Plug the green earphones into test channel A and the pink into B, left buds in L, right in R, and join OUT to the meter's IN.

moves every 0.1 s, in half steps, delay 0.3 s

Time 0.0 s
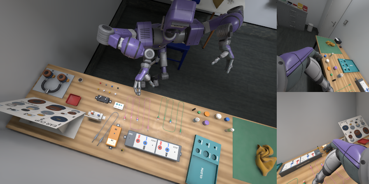C568 R526690331537563432418488444096t515488623i521606624m504606625r487607622e460651403 L644670365458557429409474534096t515512623i521394624m504394625r487393622e684652466

hold
R500496500 L500496500
R500486502e505476507 L500486502e498486502
R500474502e508454513 L500474502e498472504
R500460502e510438515 L500462502e497456506
R500452500e510436515 L500454502e495448507
R500444500e510432517 L500444500498500500500e493444509
R500446500498500500500e510436517 L500444500e493444507
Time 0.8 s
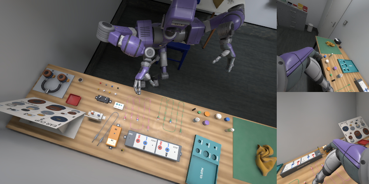C568 R526686331537563432418488444096t515488623i521606624m504606625r487607622e461646405 L644666365458556429409474534096t515512623i521394624m504394625r487393622e684650467

R500452500e508442513 L500452500e493448507
R500456500e507448509 L500456500e495452505
R500458500e505450509 L500458500e496452502
R500458500e505448509 L500458500e496452502
R500458500e507450509 L500458500e496452502
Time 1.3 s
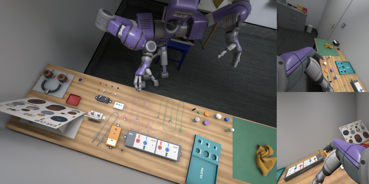C568 R526674331537562431418487444096t515488623i521606624m504606625r487607622e464630409 L644654365458556429409475534096t515512623i521394624m504394625r487393622e682636469

R500458500e505452507 L500458500e496454502
R500458500e505452507 L500458500e496454504
R500456500e505450509 L500456500e495452505
R500454500e507448509 L500456500e495452505
R500458500e507450507 L500458500e496454504
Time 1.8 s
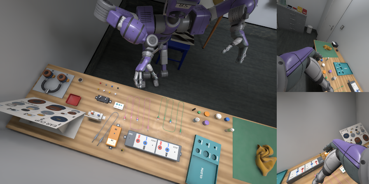C568 R526662331537562431418487444096t515488623i521606624m504606625r487607622e465618411 L644642365458556429409475534096t515512623i521394624m504394625r487393622e681624470

R500458500e507450507 L500458500e496454502
R500460500e507450507 L500460500e496452504
R500458500e507448507 L500458500e496450504
R500462500e509448505 L500462500e496450502
R500470498e508450501 L500470498e498452502
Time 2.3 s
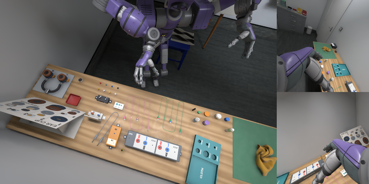C568 R526650331537562431418487444096t515488623i521606624m504606625r487607622e467605413 L644630365458556429409475534096t515512623i521394624m504394625r487393622e680612471

R500484498502500500500e510460497 L500482498502500500500e500462500
L502496498e500482498
hold
R500500500
hold
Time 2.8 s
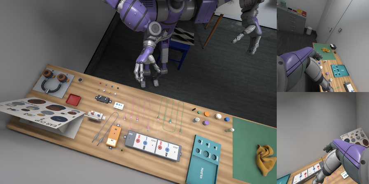C568 R526643331537563432418488444096t515488623i521606624m504606625r487607622e469592414 L644623365458557429409474534096t515512623i521394624m504394625r487393622e679600471

hold
hold
B501498499
B503495497
B506491494
B509487491
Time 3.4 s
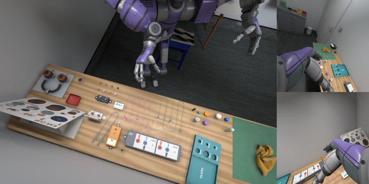C568 R526644331537563432418488444096t515488623i521606624m504606625r487607622e469592413 L644623365458557429409474534096t515512623i521394624m504394625r487393622e679599471

B511483489
B513480487
B516476485
R498500500 B518473483
B519470481
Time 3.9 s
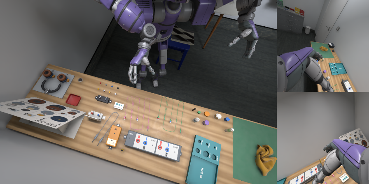C568 R517643327535563431416488446096t515488623i521606624m504606625r487607622e463592412 L636623358456556430410474536096t515512623i521394624m504394625r487393622e675599465

B520468479
B522465478
B524463477
B525462476
B526460474
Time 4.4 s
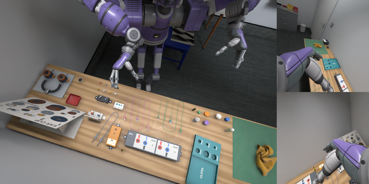C568 R494643320531563428413488452096t515488623i521606624m504606625r487607622e447592407 L614623342451556433413474542096t515512623i521394624m504394625r487393622e661599447

B526459473
B526458473
B527458473
B527458473
B527458473
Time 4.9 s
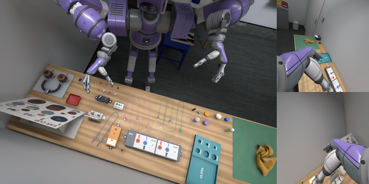C568 R462643311524563426409488460096t515488623i521606624m504606625r487607622e424592403 L584623323445557438417474550096t515512623i521394624m504394625r487393622e641599424

B526459474
B525461475
B523463477
B523464477
B521467479
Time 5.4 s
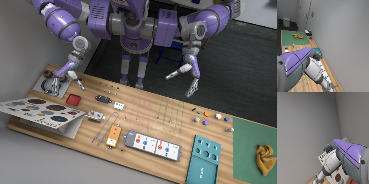C568 R427644306517563424406488469096t515488623i521606624m504606625r487607622e398592401 L550623306440557444422475557096t515512623i521394624m504394625r487393622e616599400

B520470480
B518472482
B516475484
B514479486
B512482488
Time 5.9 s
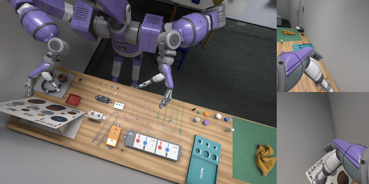C568 R400644304511563423404488476096t515488623i521606624m504606625r487607622e377592401 L522623294436557448427474563096t515512623i521394624m504394625r487393622e595599383

B510485491
B507490494
B504494496
hold
hold
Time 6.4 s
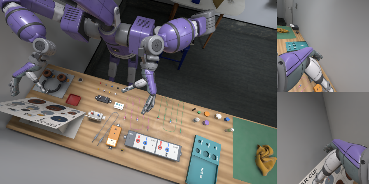C568 R384644304508563423403488480096t515488623i521606624m504606625r487607622e364592402 L506623289434557451430474566096t515512623i521394624m504394625r487393622e581599374

hold
hold
hold
E502500
E517503
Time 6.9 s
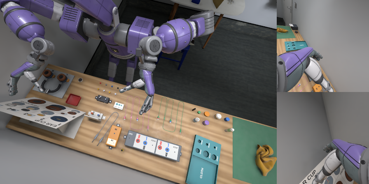C568 R383643304507563423403488481096t515488623i521606624m504606625r487607622e363592402 L504623289433556451430474567096t515512623i521394624m504394625r487393622e579599373

E546509
E582517
E614523
E633527
E638528
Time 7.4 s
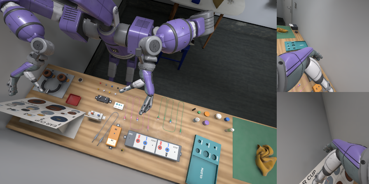C568 R382643304507563423403488481096t515488623i521606624m504606625r487607622e362592402 L504623289433556451430474567096t515512623i521394624m504394625r487393622e579599372

E627526
E599520
E562512
hold
hold
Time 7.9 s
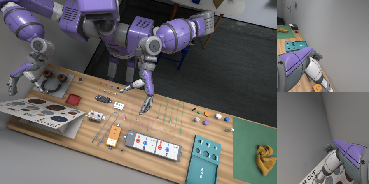C568 R382643304507563423403488481096t515488623i521606624m504606625r487607622e362592402 L504623289433556451430474567096t515512623i521394624m504394625r487393622e579599372

hold
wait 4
Li499500500m500507500r500502500
Li497500500m500533494r500520501
Li495500500m501555473r501551487
Li495500500m502550457r502562458
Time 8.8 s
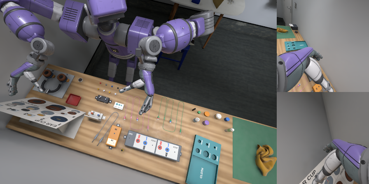C568 R382643304507563423403488481096t515488623i521606624m504606625r487607622e362592402 L504623289433556451430474567096t515512623i521394624m504394625r487393622e579599372

Lm502527461r502542448
hold
Lm500502493r501501483
Lm500501495
Lr500500497
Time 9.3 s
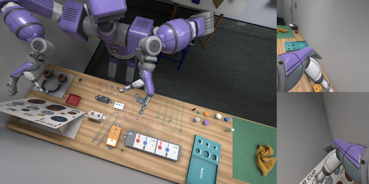C568 R382643304507563423403488481096t515488623i521606624m504606625r487607622e362592402 L504623289433556451430474567073t515512623i515395624m506455585r489459584e579599372

hold
Lm500500499
hold
hold
hold
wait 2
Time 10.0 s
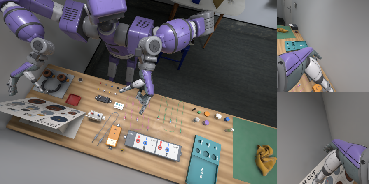C568 R382643304507563423403488481096t515488623i521606624m504606625r487607622e362592402 L504623289433556451430474567072t515512623i515395624m506457575r490460566e579599372

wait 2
L518506499501498498500t500496501i500509502
L539516499504496495500t500491502i500515502
L565538498505492493500t500489501i500516497
L581560498506488491500t500488500i500511492
L585574498508488490500t500490496i500510485e539590505
L583580497509488489500t500490490i501511486e530574516
L579580497509488489500t500488483i501511491e517530539
L580582500507488488500t500490486i501510497
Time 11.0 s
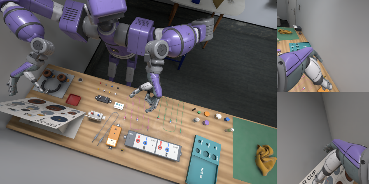C568 R382643304508563423403488481096t515488623i521606624m504606625r487607622e362592402 L516630288438560450426475562050t515500625i515414622m506457575r490460566e585610373

L580580500507488488500t501489491i501510499
L581582498509488489500t501490497i501505500
L579584495509486489500t502489499i501505500
L579586495509486489500t500499500i500503499m500500499
L576584498509488489500t500495498i501510496m500500497r500499498
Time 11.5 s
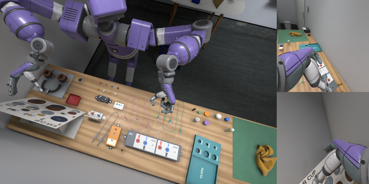C568 R382643304508563423403488481096t515488623i521606624m504606625r487607622e362592402 L537651287449569449418479553024t516483607i517431608m506457575r490460566e589618383

L576584498509488489500t500502500i500501500m500499500r500499500
L575582496506488490500t501497500m500500501
L575586496507488488500i500498501r500500501
L573586495507488488500t500492497i501508496m500500499r500500498
L571586494509488489500t500499500i500499500m500500501r500501500
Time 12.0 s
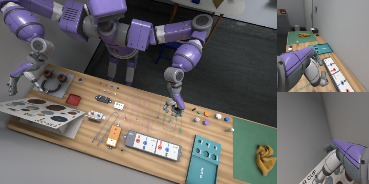C568 R382643304508563423403488481096t515488623i521606624m504606625r487607622e362592402 L557673287461577450411483543011t517473606i518439606m506457572r490459565e589616386

L571588494508488490500t500500501m500500501
L571588494506488490500
L569588494506488490500
L566588492507488488500
L559586492509488489500
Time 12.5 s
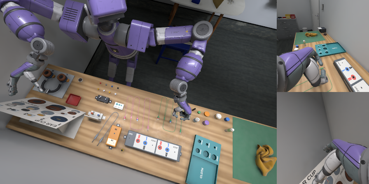C568 R382643304507563423403488481096t515488623i521606624m504606625r487607622e362592402 L576695285473584452406489533008t518470606i518437607m506457574r490460566e590621380

L552582493508488490500
L544572492506488490500
L532562491506490490500
L519546490503492493500
L509532493501496496500
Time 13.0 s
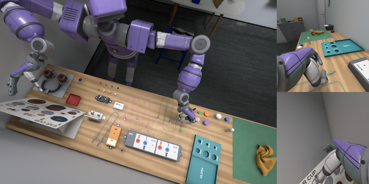C568 R382643304507563423403488481096t515488623i521606624m504606625r487607622e362592402 L593718284485589456403495523010t518471607i518435607m506457575r490460566e591632371

L503518497501498498500
L501508498
hold
L500500500
hold
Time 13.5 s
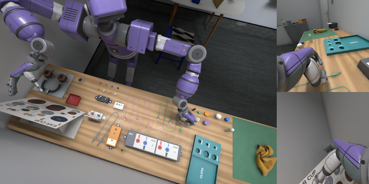C568 R382643304507563423403488481096t515488623i521606624m504606625r487607622e362592402 L598729282492591458402500518010t518471607i518435607m506457575r490460566e590641365

hold
L497504492
L494510483500502500500
L487522473500504500500
L485530468500506500500
L482538469500506500500
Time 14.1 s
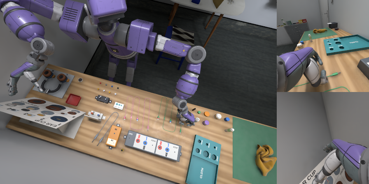C568 R382643304507563423403488481096t515488623i521606624m504606625r487607622e363592402 L598730281492591458402500518010t518471607i518435607m506457575r490460566e590642365

L486540475500506500500
L489538485
L493530491498502499500t500497500i500502500
L498518495t500495500i500505501
L501508498i500505500
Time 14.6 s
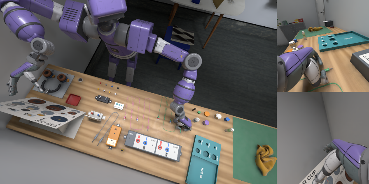C568 R382643304507563423403488481096t515488623i521606624m504606625r487607622e363592402 L595738274490591459403500523010t518471607i518435607m506457575r490460566e587651360

Li501505500
Li501505500
Lt499499500i500505500
L500504500t499498500i500505500
Lt499497500i500505500
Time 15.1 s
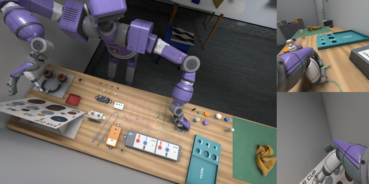C568 R382643304507563423403488481096t515488623i521606624m504606625r487607622e362592402 L594741273490590458403500523002t518466606i519441608m506457575r490460566e586654358

Lt500501500i500501500
Lt500498498i501502498m500500499r500499499
Lt500495497i501505496m500500497r500500497
Lt500492496i501507496
Lm500500497r500500497
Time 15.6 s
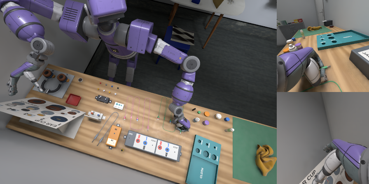C568 R382643304507563423403488481096t515488623i521606624m504606625r487607622e362592402 L594741273491590458403500523000t518465606i519445608m506457574r490460566e586654358

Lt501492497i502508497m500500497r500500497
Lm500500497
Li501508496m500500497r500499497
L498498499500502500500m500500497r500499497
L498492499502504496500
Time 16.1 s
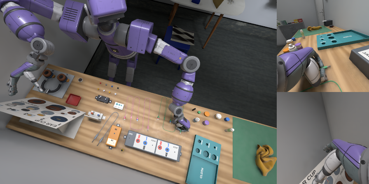C568 R382643304507563423403488481096t515488623i521606624m504606625r487607622e362592402 L594742273491590458403500523000t518464605i519446607m506457570r490460562e586654358

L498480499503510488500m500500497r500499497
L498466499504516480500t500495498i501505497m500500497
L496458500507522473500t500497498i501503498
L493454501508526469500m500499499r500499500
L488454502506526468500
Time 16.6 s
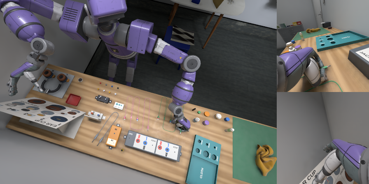C568 R382643304507563423403488481096t515488623i521606624m504606625r487607622e362592402 L594739273493591460404505528000t518464606i519446608m506457565r490458557e586653358

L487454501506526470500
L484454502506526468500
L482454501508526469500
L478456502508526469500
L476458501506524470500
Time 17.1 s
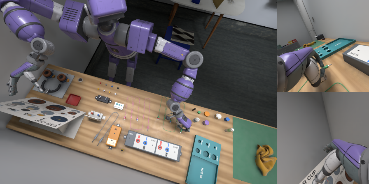C568 R382643304507563423403488481096t515488623i521606624m504606625r487607622e363592402 L592727274510593465417527549000t518465606i519446608m506456564r490457557e588648361

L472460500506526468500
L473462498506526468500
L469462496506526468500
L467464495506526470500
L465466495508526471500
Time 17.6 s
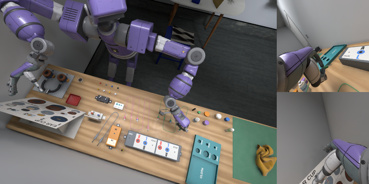C568 R382643304507563423403488481096t515488623i521606624m504606625r487607622e363592402 L587716274529590467441544568000t518465606i519446608m506456564r490457557e589644363

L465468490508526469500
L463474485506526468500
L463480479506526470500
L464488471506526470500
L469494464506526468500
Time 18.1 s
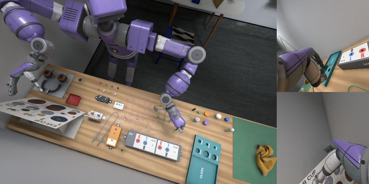C568 R382643304507563423403488481096t515488623i521606624m504606625r487607622e363592402 L579707272545582464472551581000t518465606i519446608m506456564r490457557e589642364

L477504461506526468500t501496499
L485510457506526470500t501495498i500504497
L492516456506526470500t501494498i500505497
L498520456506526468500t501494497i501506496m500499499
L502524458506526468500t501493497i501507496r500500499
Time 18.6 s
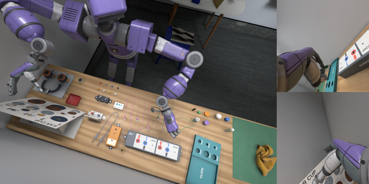C568 R382643304507563423403488481096t515488623i521606624m504606625r487607622e363592402 L572705264557570456506550587000t518465606i519446608m506456564r490457557e588648360

L503524460508526471500t501492496
L507524462508526471500e490514483
L509524461506526468500t501491496i502508495
L512526460506526468500
L513528462506526468500
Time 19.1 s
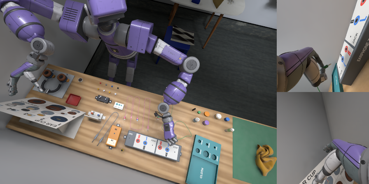C568 R382643304507563423403488481096t515488623i521606624m504606625r487607622e363592402 L572709252563556447538538585000t518464606i519446608m506455563r490457556e585655356

L512524464506526468500
L511522468508526471500
L511518472507524473500t501493497i500508496
L509516478505522476500t501492496i500509495
L509512484503516482500t501495497i500506496r500499500
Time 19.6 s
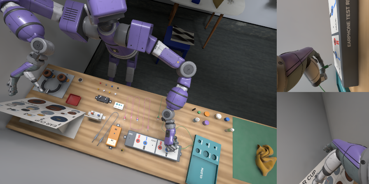C568 R382643304507563423403488481096t515488623i521606624m504606625r487607622e362592402 L575715242564541435564518574000t518464606i520446608m506455563r490457556e582659352

L506510490502508490500t501497498i500504497
Lm500500501r500500501
L501502498i501504498
Lm500501501
L500500500
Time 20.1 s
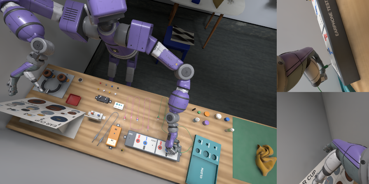C568 R382643304507563423403488481096t515488623i521606624m504606625r487607622e362592402 L577719237560534427576504565000t518465606i519446608m506455563r490456556e580663350

hold
hold
L498500499499500491500t501495498i501505497
L498500499499500482500
L497500501499500476500m500499499
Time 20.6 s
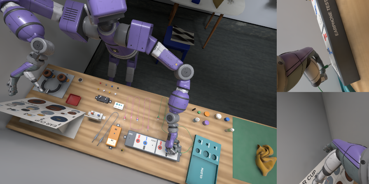C568 R382643304507563423403488481096t515488623i521606624m504606625r487607622e362592402 L577719237560534428576504565000t519465606i519446608m506456564r490457556e579663349

L498498499497500475500r500500499
L498498499497500481500
L498500499498500488500
hold
hold
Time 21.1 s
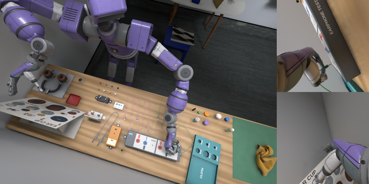C568 R382643304507563423403488481096t515488623i521606624m504606625r487607622e363592402 L576718237565522427576493565000t519465606i519446608m506455563r490457556e579663349

hold
L500502500
L501506498
L500508500
L500508500
L500510500
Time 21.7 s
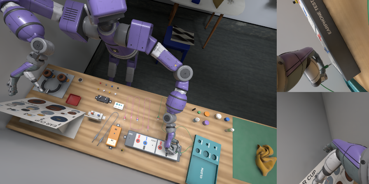C568 R382643304507563423403488481096t515488623i521606624m504606625r487607622e363592402 L576718237565520427575491565000t519465606i519446608m506455563r490457556e578664348

L500512500
L500510500
Lt501494497i501506496
L499510502t501493497i501507496
Lt501491496i501508495
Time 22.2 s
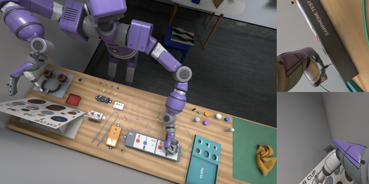C568 R382643304507563423403488481096t515488623i521606624m504606625r487607622e362592402 L576720236565520427575491565000t518465606i519446608m506455563r490457556e578665348

Lt502490495i501509494
Li502510493
L500502500i502509494
Lt501494497i501506496
L500502500499500502500t502494497
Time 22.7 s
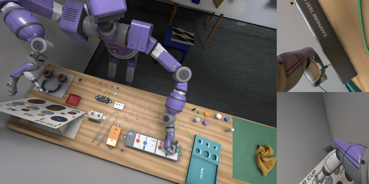C568 R382644304507563423403488481096t515488623i521606624m504606625r487607622e362592402 L576721237565520427575491565000t518464606i519446608m506455563r490457556e577666348

L502504501497500503500t502489494i502510493m500501501r500500501
L502508501492500503500t503484491i504515490
L502510501494500504500t503482489i504517487
L503514503t503480488i503519486m500499499
L502510501t504480487i505519485r500500499
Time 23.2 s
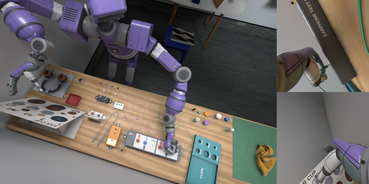C568 R382643304507563423403488481096t515488623i521606624m504606625r487607622e362592402 L576721237565520427576493565000t518464606i520446608m506455563r490457556e577666348

L499512502
L500516500
L500518500
L499520502
L499520502
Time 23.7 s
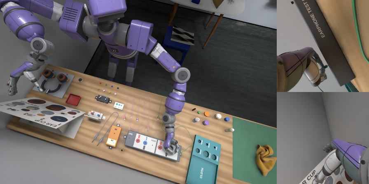C568 R382643304507563423403488481096t515488623i521606624m504606625r487607622e362592402 L576723237565519426575496565000t518463606i519446608m506455563r490457556e576668348

hold
hold
L497510501
L497504501
hold
hold
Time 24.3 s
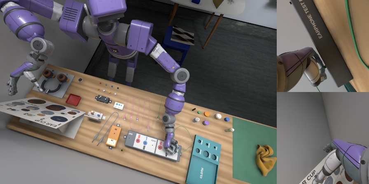C568 R382643304507563423403488481096t515488623i521606624m504606625r487607622e362592402 L577724236565518426575496566000t518463606i519446608m506455563r490457556e576669347

hold
L499502502t503485491i504516489
L499500502t501495498i501506497
L497498503t500501500i500499500
Lt500502500
L496496505i500498500
L495492507t500503500i500497500
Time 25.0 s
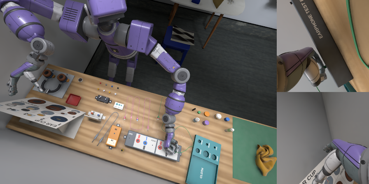C568 R382643304507563423403488481096t515488623i521606624m504606625r487607622e362592402 L577724237565519426576495565000t518463606i519446609m506455563r490457556e576669348

L494490509t500505500i499493499m500501503r500501503
L494488510t500508501i499491499m500501506r500502506
L491484518496494509500t500505501r500502507
L490480524493488517500t500502500m500500506r500501506
L491480527492482525500m500500505r500501504
